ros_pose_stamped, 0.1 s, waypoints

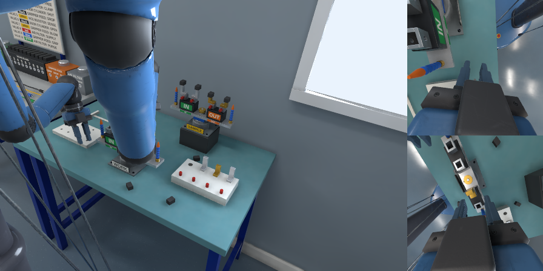R 488 86 230, 5 21 -98, 97 -23 0, 42. L 399 305 103, -10 -33 -94, -96 29 0, 25. Base. Camera -227 -509 779, 76 35 -55, 47 -88 10
right_pose: {position: {x: 0.4883, y: 0.0858, z: 0.2298}, orientation: {x: -0.781, y: -0.616, z: -0.084, w: 0.066}}
right_gripper: {position: 0.0419}
left_pose: {position: {x: 0.3993, y: 0.3049, z: 0.1027}, orientation: {x: 0.585, y: -0.792, z: 0.102, w: 0.139}}
left_gripper: {position: 0.0255}
base: {forward: 0.0000, left: 0.0000, turn_left: 0.000}

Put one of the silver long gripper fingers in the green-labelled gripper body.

right_pose: {position: {x: 0.5092, y: 0.0375, z: 0.2193}, orientation: {x: -0.853, y: -0.511, z: -0.089, w: 0.053}}
left_pose: {position: {x: 0.3995, y: 0.3044, z: 0.1028}, orientation: {x: 0.585, y: -0.792, z: 0.102, w: 0.139}}
base: {forward: 0.0005, left: 0.0001, turn_left: 0.001}
